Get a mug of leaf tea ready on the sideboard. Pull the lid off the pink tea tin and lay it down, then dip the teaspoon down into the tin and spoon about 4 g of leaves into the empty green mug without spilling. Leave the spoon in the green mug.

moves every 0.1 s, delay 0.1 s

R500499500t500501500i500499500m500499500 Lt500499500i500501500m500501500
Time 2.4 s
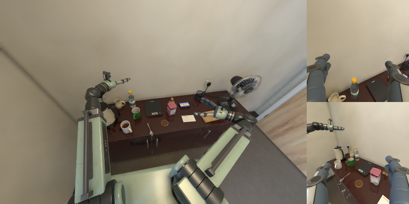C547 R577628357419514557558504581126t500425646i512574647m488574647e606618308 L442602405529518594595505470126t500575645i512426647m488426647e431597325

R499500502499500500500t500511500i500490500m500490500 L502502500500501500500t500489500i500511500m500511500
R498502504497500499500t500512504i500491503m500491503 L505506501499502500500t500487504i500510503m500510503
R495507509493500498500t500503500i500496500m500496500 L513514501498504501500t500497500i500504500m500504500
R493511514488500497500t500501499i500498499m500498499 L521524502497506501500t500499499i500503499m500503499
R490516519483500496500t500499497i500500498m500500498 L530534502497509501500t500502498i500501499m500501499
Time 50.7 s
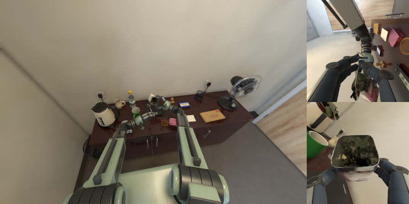C547 R508676420416493553537420547067t500455645i512539647m488538647e556669365 L498673374589492545501599515000t500509644i512495646m488495646e446665325

L467519519498480502500
L468519519498480502500
L470517518499482502500
L473515516499484501500
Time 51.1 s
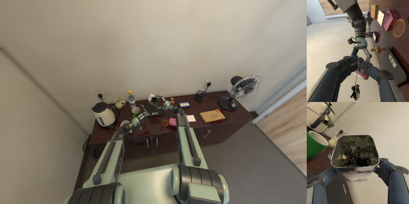C547 R508676420416493553537420547067t500455645i512539647m488538647e556669365 L488679381577495563496599513000t500509644i512495646m488495646e443669321

L480511513499488501500
L487506509499492501500
L493503505
L497501502500498500500
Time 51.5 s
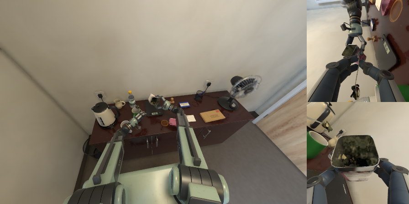C547 R508676420416493553537420547067t500455645i512539647m488538647e556669365 L481683385568496573494599511000t500509644i512495646m488495646e442670321

hold
hold
hold
hold
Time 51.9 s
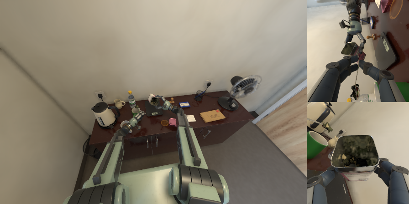C547 R508676420416493553537420547067t500455645i512539647m488538647e556669365 L481683386567496574494599511000t500509644i512495646m488495646e442671321

L498499501498500500500
L497499502496499499500
L495501504491499496500
L495502505487498493500
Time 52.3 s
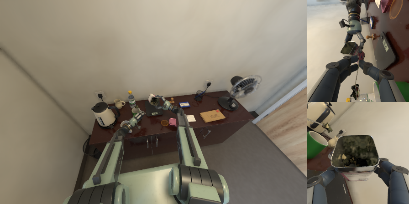C547 R508676420416493553537420547067t500455645i512539647m488538647e556669365 L480683386567498574495600507000t500509644i512495646m488495646e442670321

L496503507481498488500
L496503508477496484500
L497501510474495480500
L496498511473494477500
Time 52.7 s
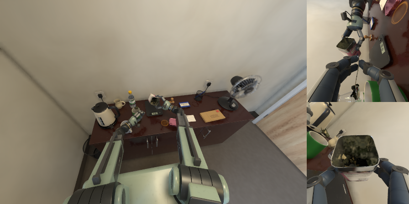C547 R508676420416493553537420547067t500455645i512539647m488538647e556669365 L479685389565506576510598483000t500509644i512495646m488495646e442667322

L495493513472494475500
L493490515472493473500
L490488517472492472500
L488487519472492472500
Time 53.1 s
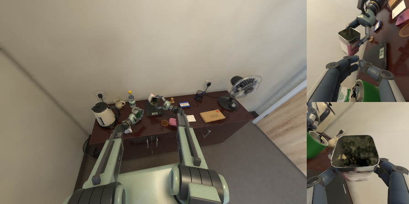C547 R508676420416493553537420547067t500455645i512539647m488538647e556669365 L477683394562513578538581456000t500509644i512495646m488495646e442662325

L485487520473491472500
L483488521473491472500
L481490522473491471500
L479493522474491471500
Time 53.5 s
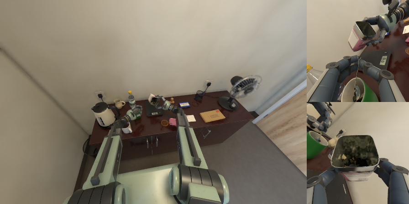C547 R508676420416493553537420547067t500455645i512539647m488538647e556669365 L472679400559518579564549441000t500509644i512495646m488495646e439657330

L478496521475491472500
L479499520476491474500
L482501516480493478500
L486502512485494484500
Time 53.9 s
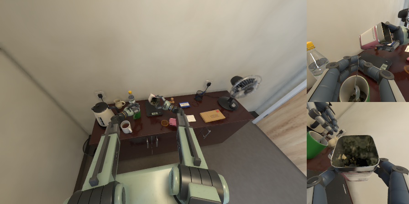C547 R508676420416493553537420547067t500455645i512539647m488538647e556669365 L465679407558523578578511439000t500509644i512495646m488495646e435655337

L494498504494497493500
L504493497503500502500
L514487487513504513500
L523483480521507521500
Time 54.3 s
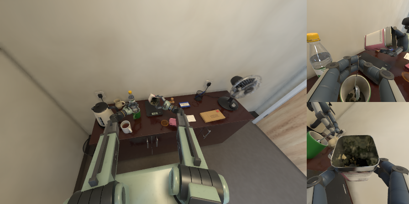C547 R508676420416493553537420547067t500455645i512539647m488538647e556669365 L465677407557523579579508440000t500509644i512495646m488495646e435654337

L528482472528509528500
L530484468533510532500
L531488465536511533500
L530492463537511532500
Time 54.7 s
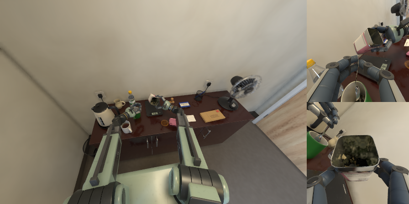C547 R508676420416493553537420547067t500455645i512539647m488538647e556669365 L474672398560515579563552443000t500509644i512495646m488495646e441653327

L530493462537514527500
L531491461536517522500
L532487461533522515500
L533484461529526510500
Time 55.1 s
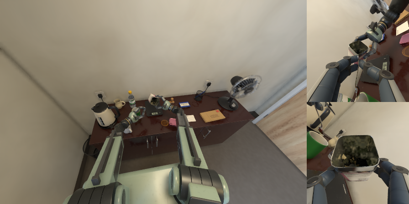C547 R508676420416493553537420547067t500455645i512539647m488538647e556669365 L484669385571501571537585463000t500509644i512495646m488495646e444657320

L534481463524529507500
L534481466519530505500
L537482473513529503500
L540485481508526502500
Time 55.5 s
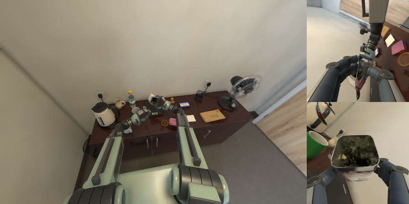C547 R508676420416493553537420547067t500455645i512539647m488538647e556669365 L496663373589492545521595475000t500509644i512495646m488495646e444657324

L542490491505520501500
L541496498503514501500
L535500503
L527502504
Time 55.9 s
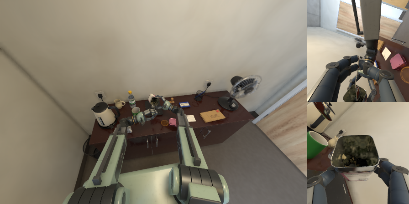C547 R508676420416493553537420547067t500455645i512539647m488538647e556669365 L509661370596491527516596476000t500509644i512495646m488495646e451656331

L516501503
L507500502500501500500
hold
hold
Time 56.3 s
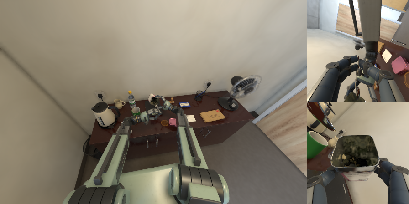C547 R508676420416493553537420547067t500455645i512539647m488538647e555669365 L513662371596491525515596476000t500509644i512495646m488495646e454656333

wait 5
L498501504
L497504510
L494509520
L492514529
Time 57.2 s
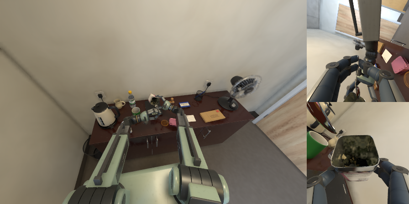C547 R508676420416493553537420547067t500455645i512539647m488538647e556669365 L513662372596491525515596476000t500509644i512495646m488495646e454657334

L490518537
L489520541
L489519540
L490518537
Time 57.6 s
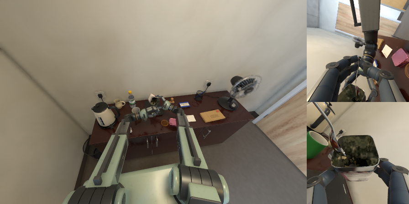C547 R508676420416493553537420547067t500455645i512539647m488538647e556669365 L510668384596491525515596476000t500509644i512495646m488495646e451664348

L492515532
L493513528
L494511524
L494510521500499500500
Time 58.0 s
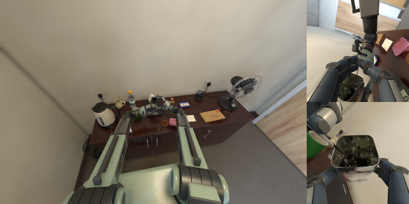C547 R508676420416493553537420547067t500455645i512539647m488538647e556669365 L507673395596491525515596476000t500509644i512495646m488495646e449669358

L495508516502499501500
L496505511504499501500
L498503506508499502500
L499501503511500503500
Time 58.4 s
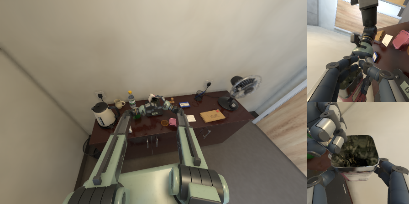C547 R508676420416493553537420547067t500455645i512539647m488538647e555669365 L506676400596491525515597479000t500509644i512495646m488495646e448671362

L500501502514500504500
L500501500516500504500
L501500496516500504500
L502498490515500504500
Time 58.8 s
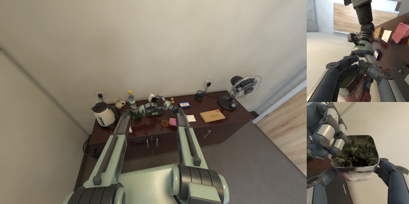C547 R508676420416493553537420547067t500455645i512539647m488538647e556669365 L506677401597491524511599494000t500509644i512495646m488495646e448672364

L504495482512500503500
L506492474509500502500
L508490468506500501500
L509488465504500501500
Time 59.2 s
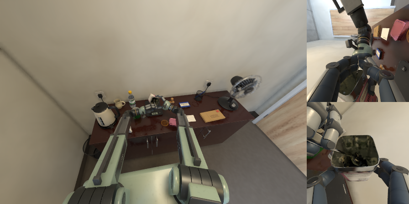C547 R508676420416493553537420547067t500455645i512539647m488538647e556669365 L507676395597491523508599507000t500509644i512495646m488495646e449670357

L509487463504500501500
L509487463
L508487463503500501500
L505488464502499501500
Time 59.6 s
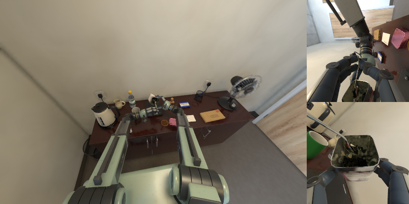C547 R508676420416493553537420547067t500455645i512539647m488538647e556669365 L510672383597491523507599511000t500509644i512495646m488495646e452666345

L497490468502497501500
L488493473502494500500
L478498481501490500500
L472504490501486501500
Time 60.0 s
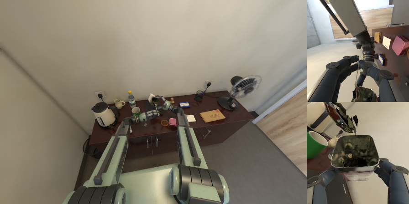C547 R508676420416493553537420547067t500455645i512539647m488538647e555669365 L509669373596491527505599514000t500509644i512495646m488495646e450663333

L468509500500483501500
L467514508500481502500
L467517514499480502500
L467519517499480502500
